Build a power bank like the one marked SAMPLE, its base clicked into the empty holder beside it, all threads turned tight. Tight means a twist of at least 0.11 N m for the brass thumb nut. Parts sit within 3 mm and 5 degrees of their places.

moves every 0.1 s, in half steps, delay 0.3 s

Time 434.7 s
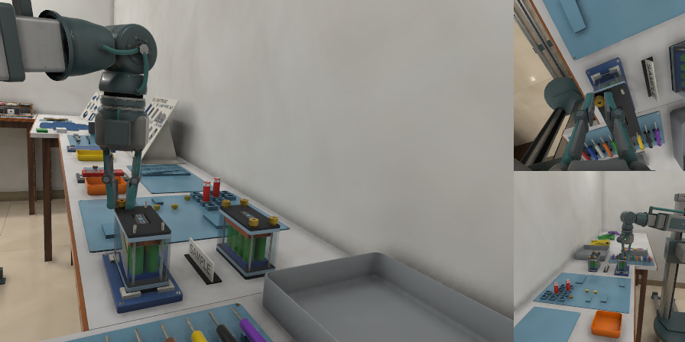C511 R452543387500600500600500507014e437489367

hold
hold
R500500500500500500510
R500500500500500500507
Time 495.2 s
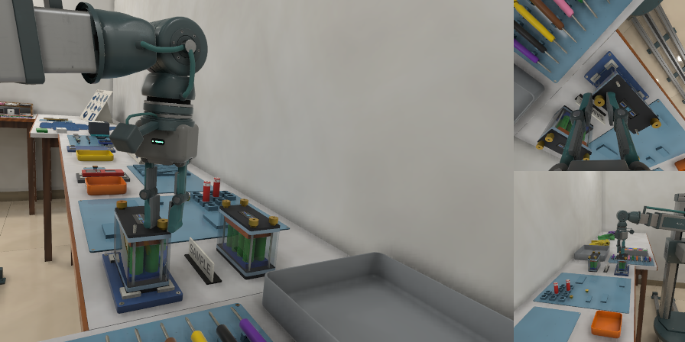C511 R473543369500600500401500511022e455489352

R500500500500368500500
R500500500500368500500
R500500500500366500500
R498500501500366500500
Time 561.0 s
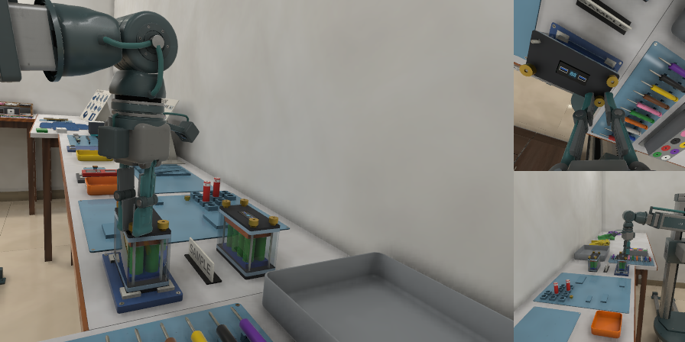C511 R465543364500600500586500450020e446490348

R500500500500434500500
R500500500500398500500
R500500500501378502500
R500500500501372502500
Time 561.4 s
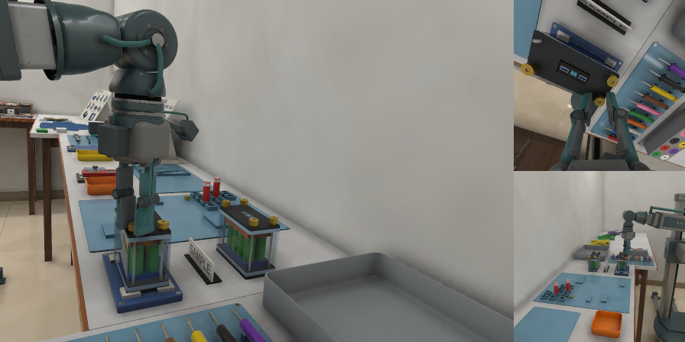C511 R465543364500600500590500457022e446489348

R500500500500372500500
R500500500500372500500
R500500500500372500500
R500500500500370500500
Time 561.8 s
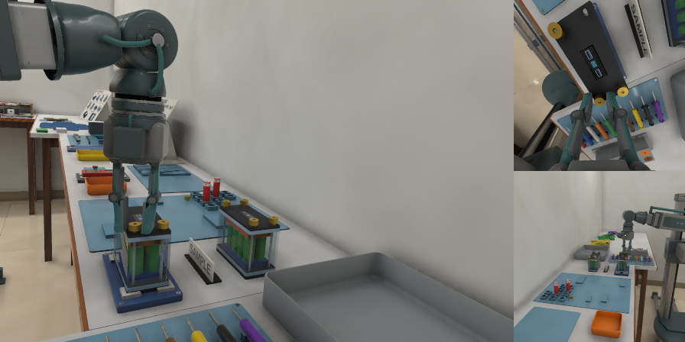C511 R465543364500600500598500518022e447489348

R500500500500370500500
R500500500500372500500
R500500500500372500500
R500500500500372500500
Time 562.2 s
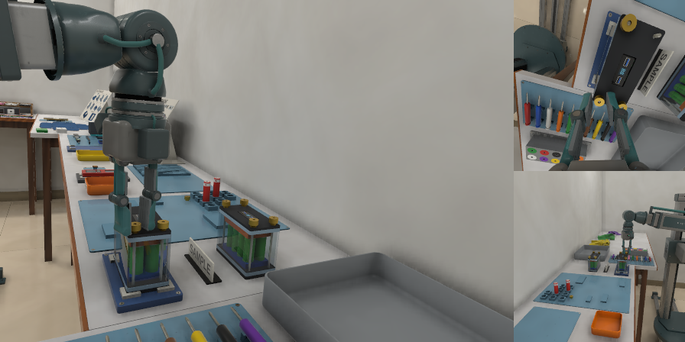C511 R465543364500600500557500582022e447489348

R500500500500370500500
R500500500500370500500
R500500500500372500500
R500500500500372500500
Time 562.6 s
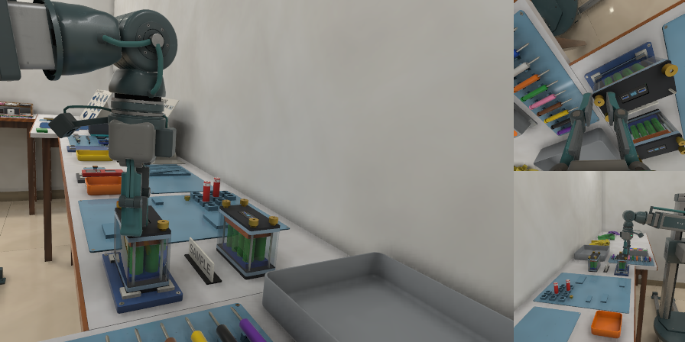C511 R465543364500600500483500598022e446489347

R500500500500372500500
R500500500500372500500
R500500500500372500500
R500500500500370500500
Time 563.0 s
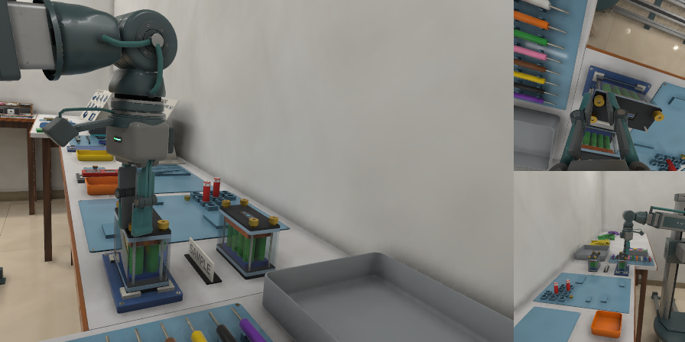C511 R465543364500600500418500557022e446489347

R500500500500370500500
R500500500500370500500
R500500500500372500500
R500500500500372500500
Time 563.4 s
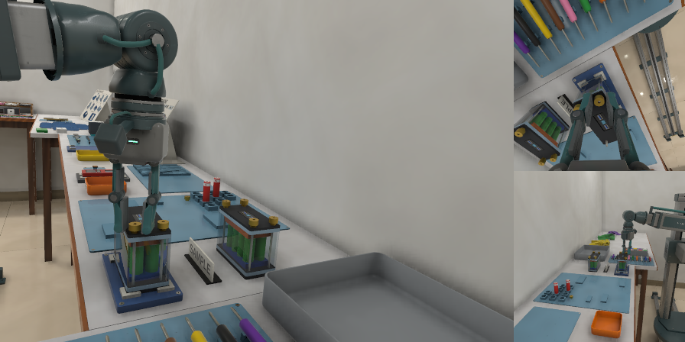C511 R465543364500600500401500483022e447489347

R500500500500372500500
R500500500500372500500
R500500500500372500500
R500500500500394500500
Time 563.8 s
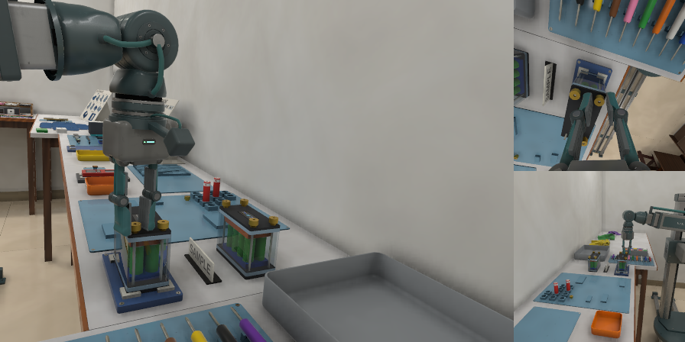C511 R465543364500600500443500418022e447489347

R500500500500436500500
hold
hold
hold
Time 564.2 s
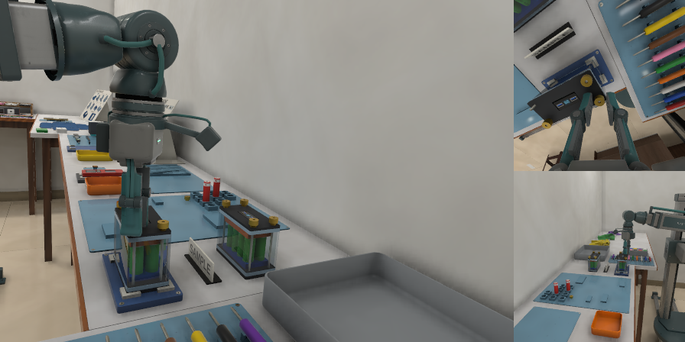C511 R465543364500600500514500401022e447489348

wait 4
R500502500
hold
hold
hold
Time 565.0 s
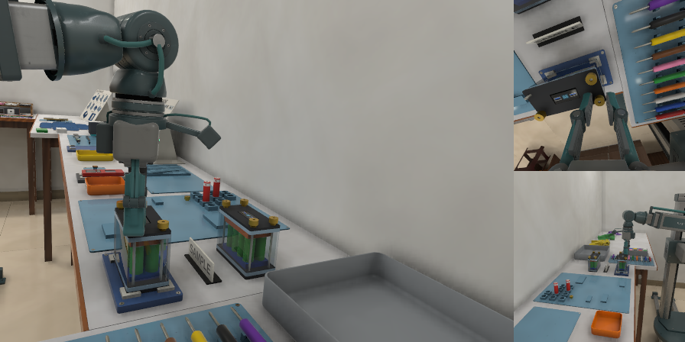C511 R465543364500600500525500403022e447490348

R500500500500498500489
hold
hold
hold
hold
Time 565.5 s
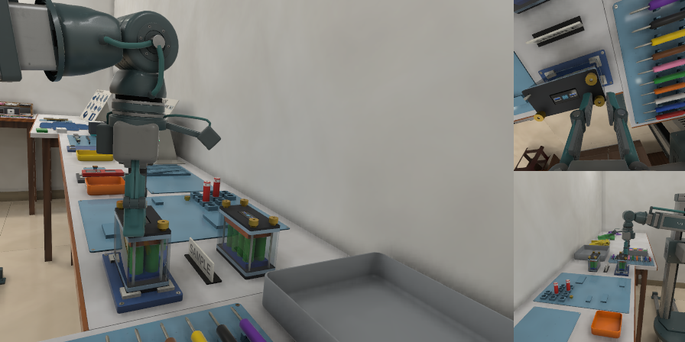C511 R465543364500600500526500403022e447490348

hold
R498500501500508500500
R498500501500544500496
R498500501500586500500
R500500500500614500500
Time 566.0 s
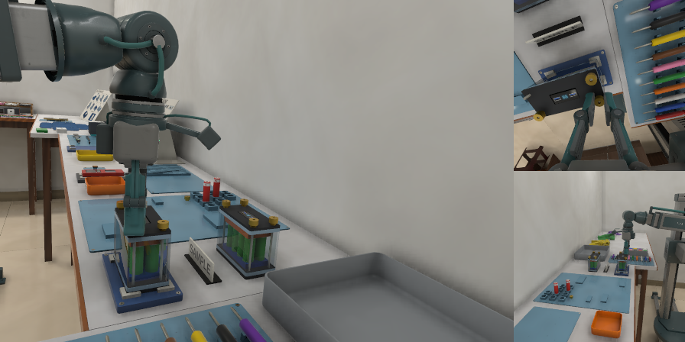C511 R465543364500600500526500403014e447490348

R500500500500624500500
R500500500500628500500
R498500501500628500500
R498500501500628500500
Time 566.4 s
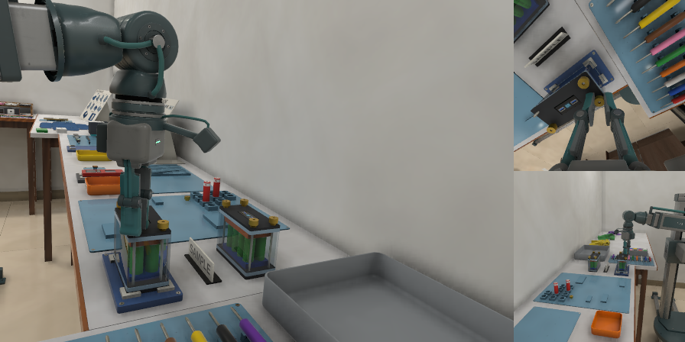C511 R465543364500600500485500401014e447490348

R498500501500628500500
R500500500500628500500
R500500500500628500500
R500498500500628500500
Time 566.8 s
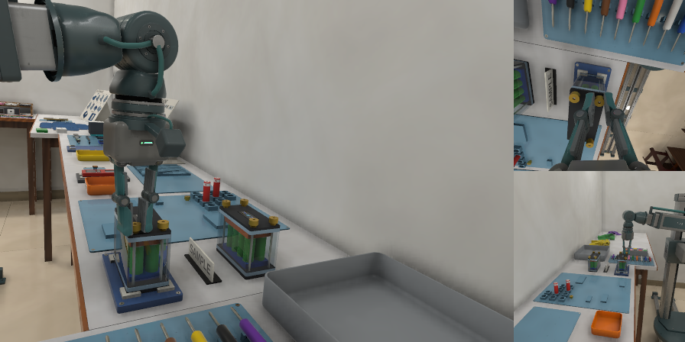C511 R465543364500600500420500440014e447490348

R498498501500628500500
R498498501500628500500
R498498501500628500500
R498498501500628500500
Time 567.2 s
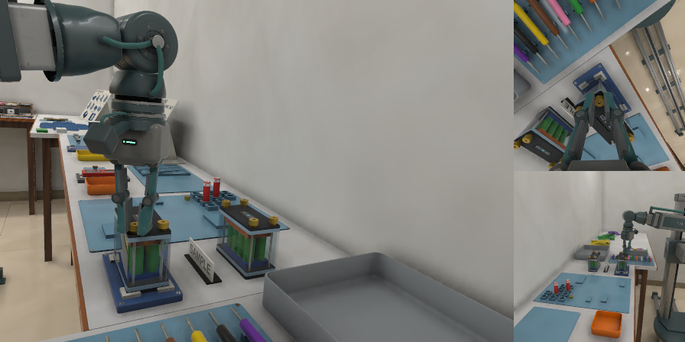C511 R465543364500600500401500513014e447490347

R498498501500628500500
R498498501500628500500
R498498501500628500500
R498498501500628500500
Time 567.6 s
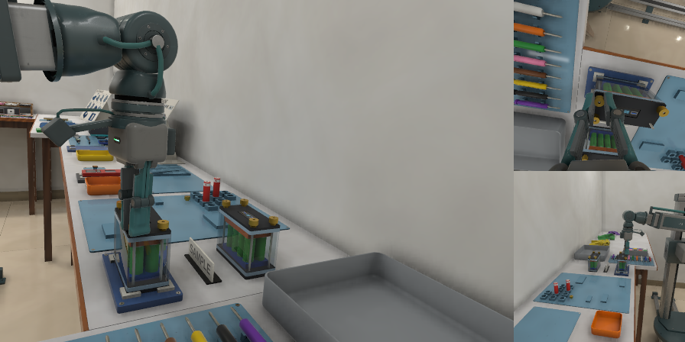C511 R465543364500600500439500579014e446490348

R498498501500628500500
R498498501500628500500
R498498501500628500500
R498498501500628500500
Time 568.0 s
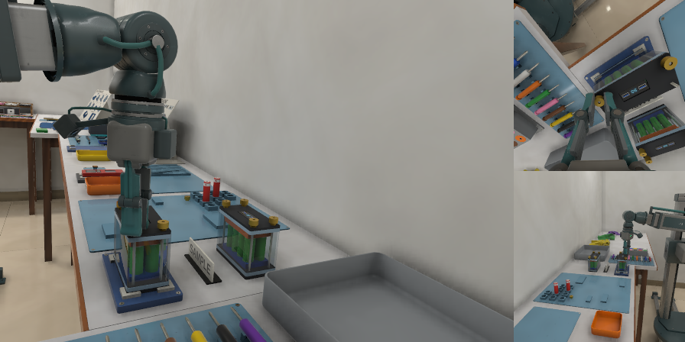C511 R465543364500600500512500599014e446490348

R500498500500630500500
R500498500500630500504
R499498498502622499500
R499498498502586499500
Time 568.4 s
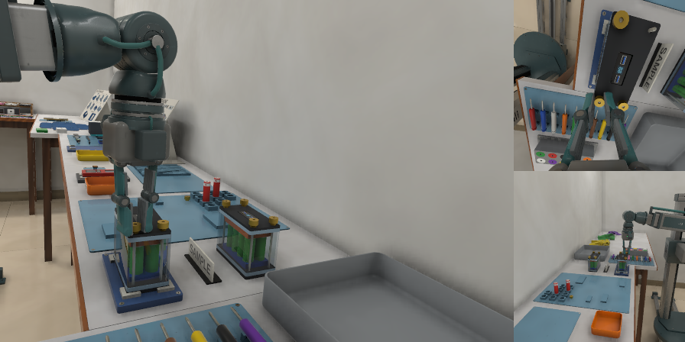C511 R465543365500600500578500562015e446490348

hold
hold
hold
hold
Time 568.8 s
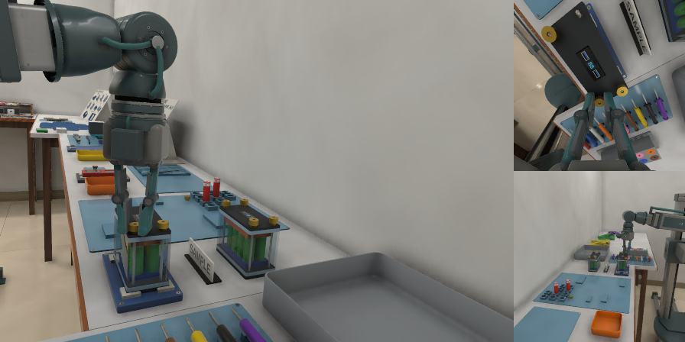C511 R465543364500600500600500496014e446490347

hold
hold
R500498500500502500510
R500498500500502500508
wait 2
R500498500
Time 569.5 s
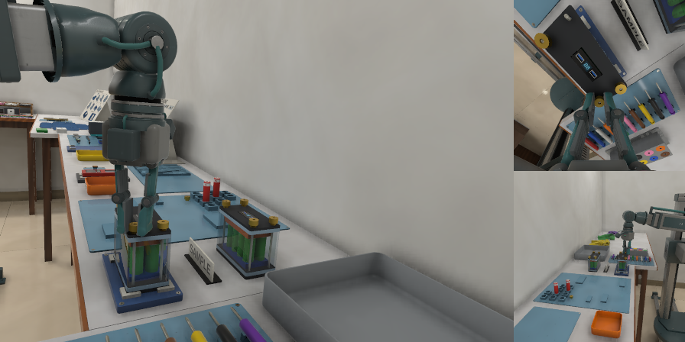C511 R465543364500600500600500490014e446490347

hold
hold
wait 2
R500500500500492500500
R500500500500456500500
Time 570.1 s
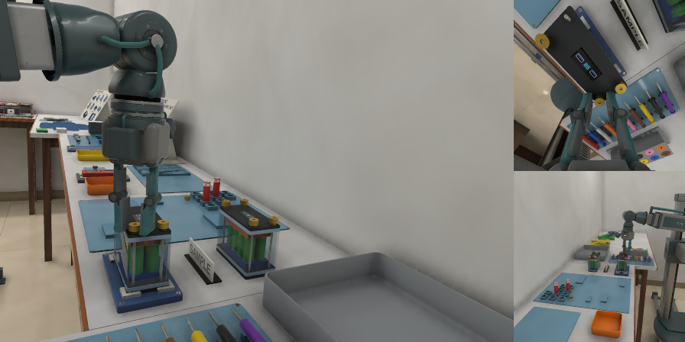C511 R465543364500600500599500490022e446490347

R500500500500414500500
R500500500498386501500
R500500500498382501500
R500500500500416500500
R500500500500456500500
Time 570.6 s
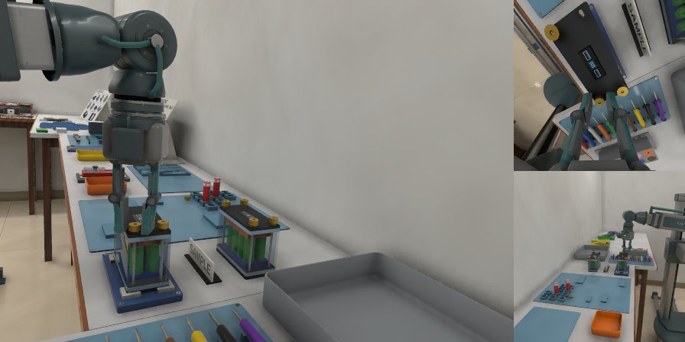C511 R465543364500600500599500512022e446490347

hold
hold
hold
R500500500500500500489
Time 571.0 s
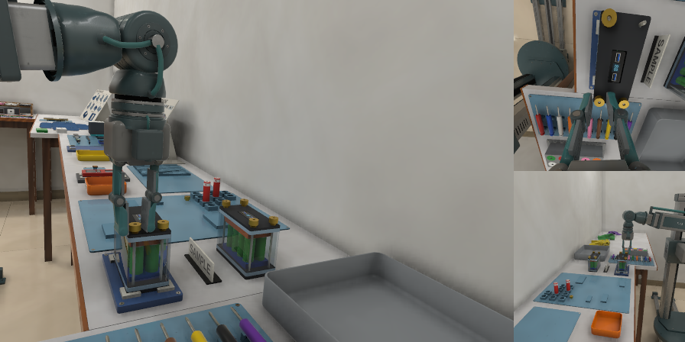C511 R465543364500600500578500562022e446490348

hold
hold
hold
hold
hold
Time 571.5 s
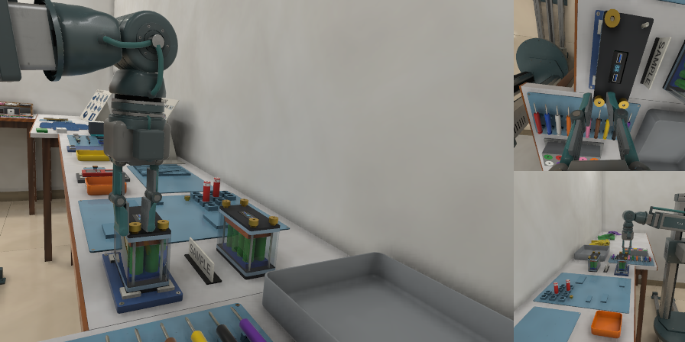C511 R465543364500600500577500563022e447490348

R500500500500508500495
R500500500500544500500
R500500500500588500500
R500500500500620500500
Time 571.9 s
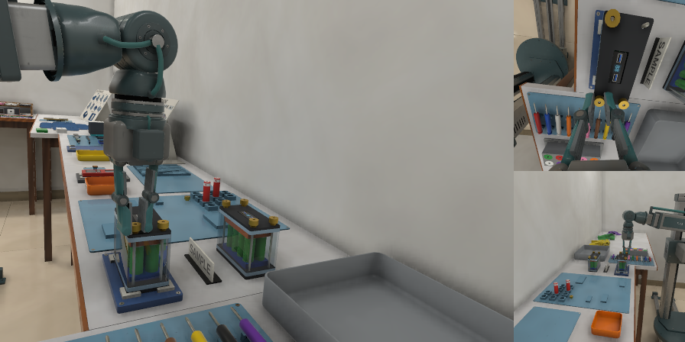C511 R465543364500600500577500563014e447490348

R500500500500624500500
R500500500500588500500
hold
R499498498500514500500
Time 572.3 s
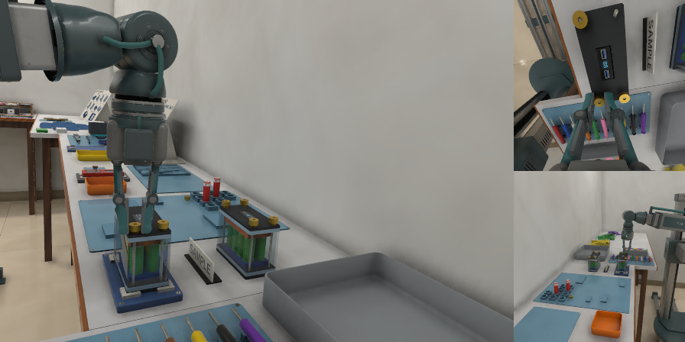C511 R465543365500600500596500526015e447490348

hold
hold
R500498500500502500512
hold
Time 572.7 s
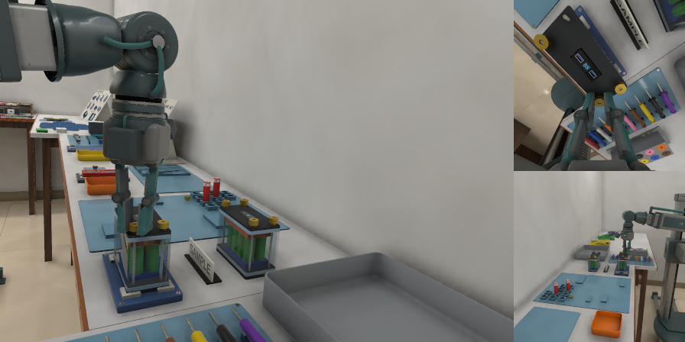C511 R465543365500600500599500489014e447490348

hold
hold
hold
hold
R498500501500492500500
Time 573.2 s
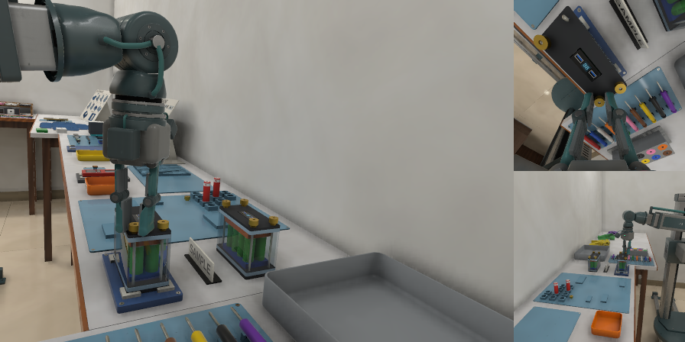C511 R465543364500600500599500488023e447490348

R498500501500454500500
R500500500500410500500
R500500500500380500500
R500500500500368500500
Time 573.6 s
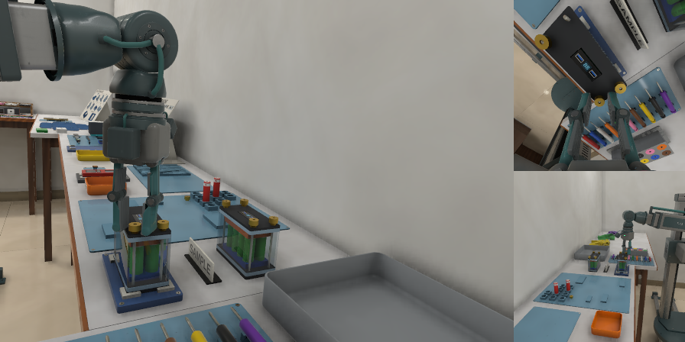C511 R465543365500600500600500491026e447490348

R500500500500366500500
R500500500500364500500
R500500500500364500500
R500496500500372500500
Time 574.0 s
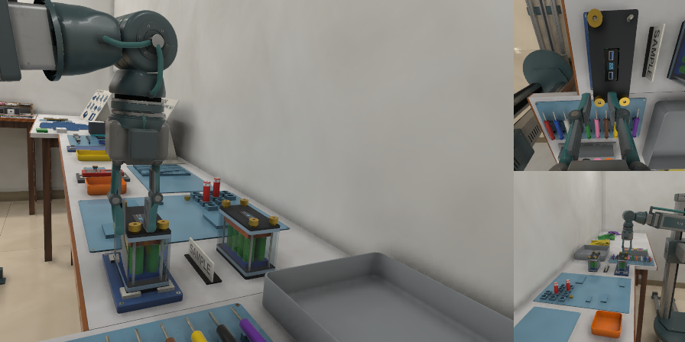C511 R465543365500600500582500558026e446490348

R499468503500410500500
R500442513500454500500
R499434547500480500500
R498448586500488500500
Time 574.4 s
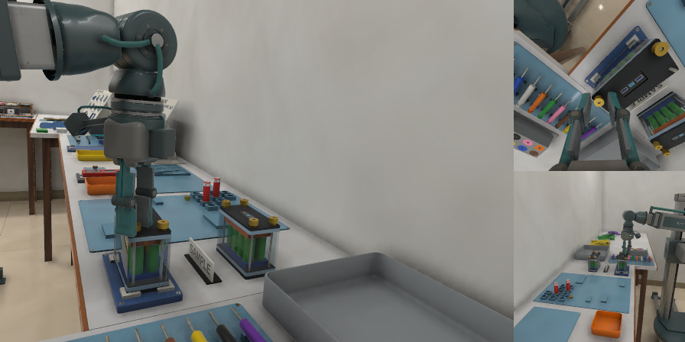C511 R465543365500600500516500599026e446489348

R495478616500488500500
R494506628500486500500
R495526630500484500500
R495534630501482502500
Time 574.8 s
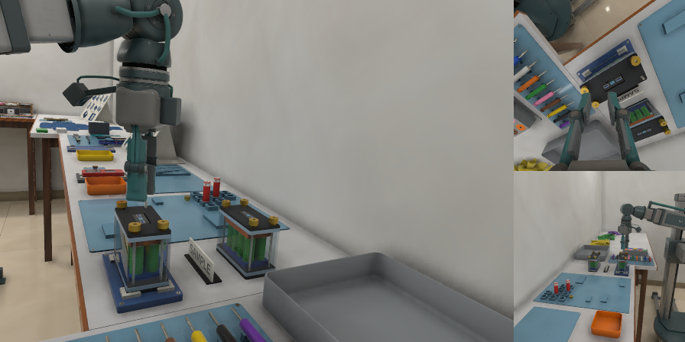C511 R464532374500600500500500600026e447481354

R495536630501480502500
R495536630501478502500
R495536630500478500500
R495536630502478499500
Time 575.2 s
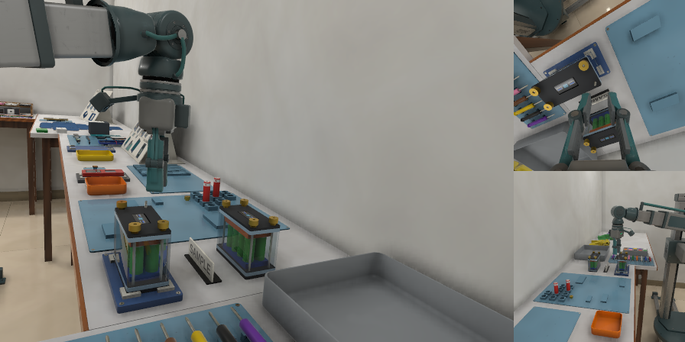C511 R463537397500600500490500600026e448483375

R494536628502478499500
R494536628503478501500
R495536630501478502500
R495536630500478500500
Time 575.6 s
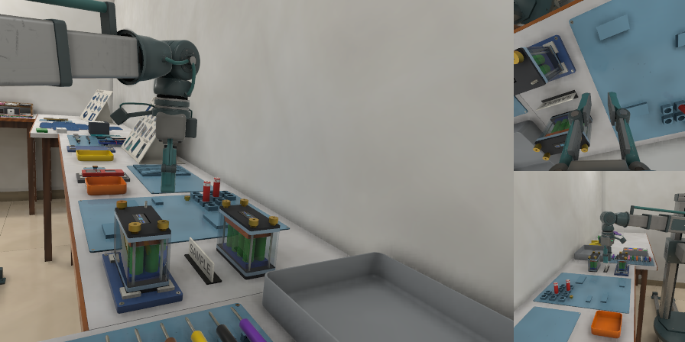C511 R463543420500600499477501597026e449488397

R495536630500478500500
R495536630502478499500
R495536630502480499500
R494536628502482499500
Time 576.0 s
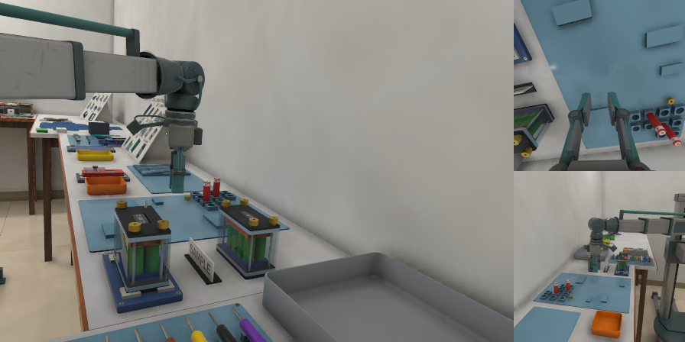C511 R462549443500600499464501593026e450493419

R494536628500484500500
R496536623501484502500
R497528606501488502500
R496522582502490499500
